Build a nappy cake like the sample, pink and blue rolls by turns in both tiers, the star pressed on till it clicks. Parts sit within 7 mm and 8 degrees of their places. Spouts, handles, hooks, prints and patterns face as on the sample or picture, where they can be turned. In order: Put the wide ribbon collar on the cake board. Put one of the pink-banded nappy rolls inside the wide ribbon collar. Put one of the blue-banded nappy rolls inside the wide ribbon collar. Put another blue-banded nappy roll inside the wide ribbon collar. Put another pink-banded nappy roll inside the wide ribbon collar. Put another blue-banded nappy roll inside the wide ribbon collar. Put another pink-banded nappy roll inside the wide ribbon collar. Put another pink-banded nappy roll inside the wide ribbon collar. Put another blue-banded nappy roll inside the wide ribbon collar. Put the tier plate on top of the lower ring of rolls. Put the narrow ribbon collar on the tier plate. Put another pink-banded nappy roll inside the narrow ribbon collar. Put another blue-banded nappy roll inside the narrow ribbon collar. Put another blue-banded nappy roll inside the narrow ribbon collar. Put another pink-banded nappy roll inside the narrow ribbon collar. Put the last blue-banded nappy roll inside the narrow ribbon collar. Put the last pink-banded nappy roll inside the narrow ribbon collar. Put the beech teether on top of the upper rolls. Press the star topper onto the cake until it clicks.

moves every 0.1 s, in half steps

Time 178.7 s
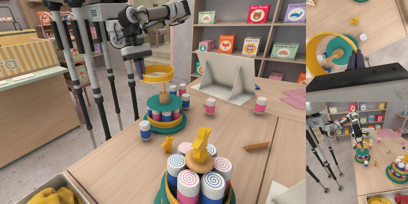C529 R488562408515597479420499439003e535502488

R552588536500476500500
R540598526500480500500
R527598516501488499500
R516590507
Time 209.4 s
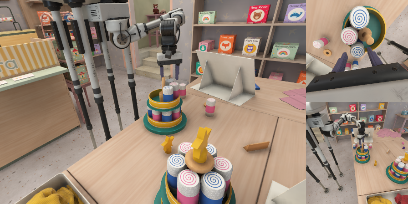C529 R516574437500600500401500489060e534509524

R547464499500506500500
R575470499500508500500
R589484499500508500500
R591502497500510500500
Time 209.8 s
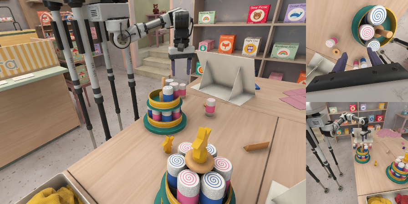C529 R532570437500600500400500494060e533509526

R588532497500510500500
R585556497500510500506
R583570499501512499500
R581572499501512499500
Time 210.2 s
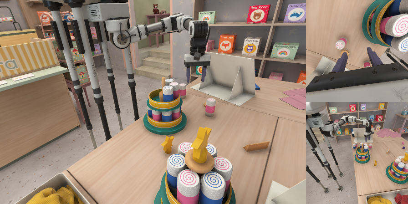C529 R550581436499600501400499503060e535516525

R578574499499512499500
R576574497499510499500
R569570499499510499500
R558562499500508500500
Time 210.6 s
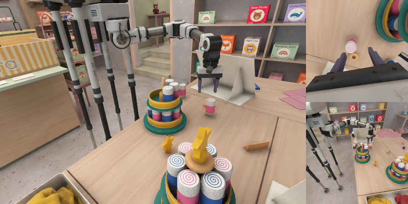C529 R565596436499600500401499511066e537524521

R544546499500506500500
R527530499
R513516499500502497500
hold
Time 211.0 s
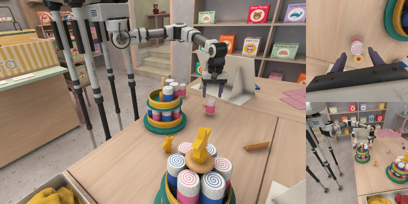C529 R570602436500600500401500513066e538529519

hold
hold
R500516500e501516501
R500532500
